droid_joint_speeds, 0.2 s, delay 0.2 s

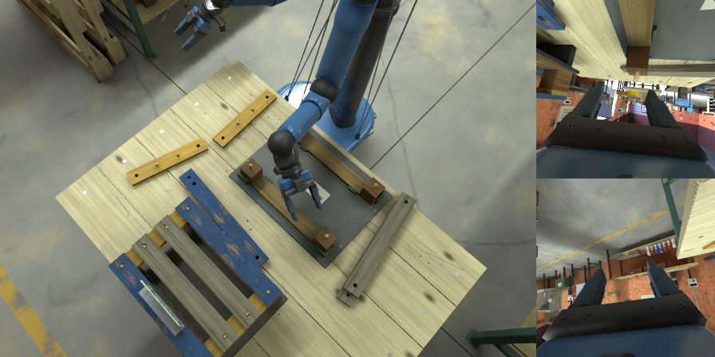R joints -16 5 109 -7 -62 9, 613 -85 114, 79 11 -61, -14 99 0, 72. L joints 44 18 98 -43 -83 50, 369 703 157, -16 79 -60, -98 -20 0, 72. Torso joints 708. Base. Camera 582 1048 1328, -10 -38 -92, -97 26 0

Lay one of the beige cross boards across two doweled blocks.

[0.00, 0.00, 0.00, 0.00, 0.00, 0.00, 0.23, -0.40, -0.23, 0.32, 0.17, 0.09, -0.25, 0.23, 0.000, 0.000, 0.000, 0.00]
